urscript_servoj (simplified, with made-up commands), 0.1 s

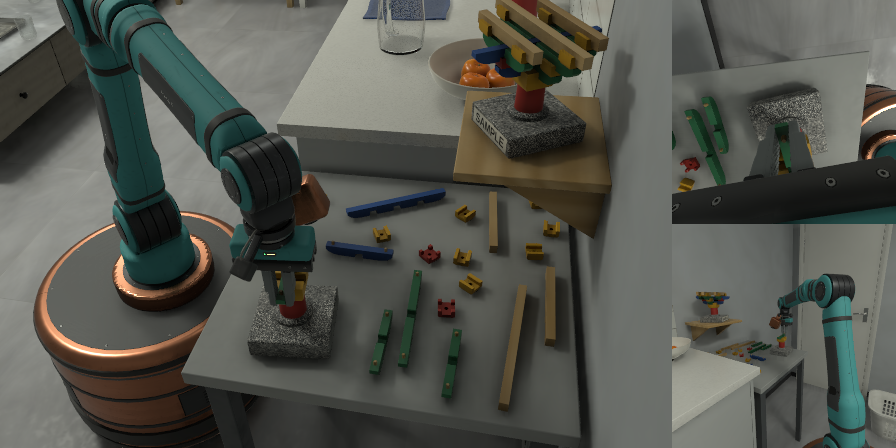R joints 46 10 91 0 79 -137, 544 -503 125, 0 0 -100, -100 -2 0, 13. Base. Camera 762 -1138 805, -15 76 -64, 99 14 -7
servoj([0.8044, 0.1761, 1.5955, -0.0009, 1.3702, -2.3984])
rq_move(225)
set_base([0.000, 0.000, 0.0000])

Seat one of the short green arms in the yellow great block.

servoj([0.8042, 0.1775, 1.6021, -0.0004, 1.3619, -2.3982])
rq_move(254)
